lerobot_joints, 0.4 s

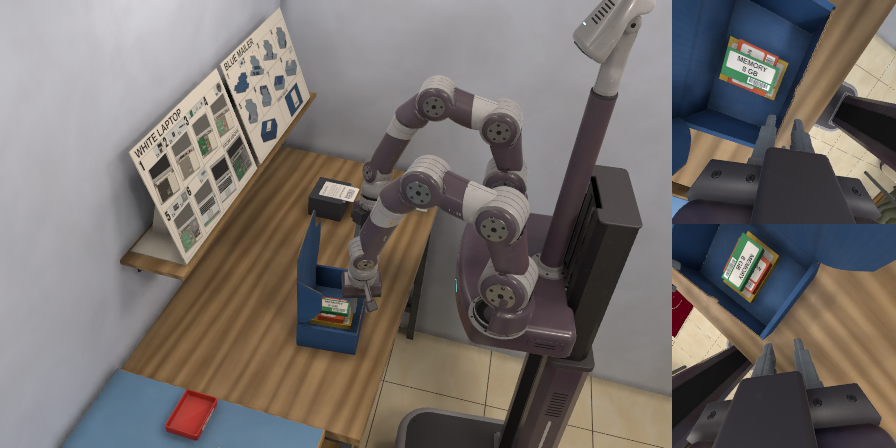R joints 6 15 51 94 42 24 -93, 401 -166 931, 7 27 -96, 74 -66 -13, 28. L joints -17 16 53 91 36 19 -95, 376 48 915, 0 -20 -98, -98 -21 4, 24. Torso joints 778. Base. Camera 272 1290 2174, 11 -77 -62, -98 -18 4
{"right_j1.pos": 6.4, "right_j2.pos": 14.7, "right_j3.pos": 51.1, "right_j4.pos": 93.6, "right_j5.pos": 42.0, "right_j6.pos": 24.1, "right_j7.pos": -92.7, "right_grip.pos": 30, "left_j1.pos": -16.9, "left_j2.pos": 16.4, "left_j3.pos": 52.7, "left_j4.pos": 91.4, "left_j5.pos": 36.0, "left_j6.pos": 19.4, "left_j7.pos": -94.6, "left_grip.pos": 26, "t1.pos": 777.7, "forward.pos": 0.0, "left.pos": 0.0, "turn_left.pos": 0.0}

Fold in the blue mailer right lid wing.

{"right_j1.pos": 16.8, "right_j2.pos": 21.9, "right_j3.pos": 44.1, "right_j4.pos": 89.4, "right_j5.pos": 41.9, "right_j6.pos": 29.4, "right_j7.pos": -77.1, "right_grip.pos": 30, "left_j1.pos": -21.5, "left_j2.pos": 22.0, "left_j3.pos": 56.7, "left_j4.pos": 84.6, "left_j5.pos": 35.3, "left_j6.pos": 16.1, "left_j7.pos": -101.7, "left_grip.pos": 26, "t1.pos": 777.7, "forward.pos": 0.2, "left.pos": -0.2, "turn_left.pos": 0.0}
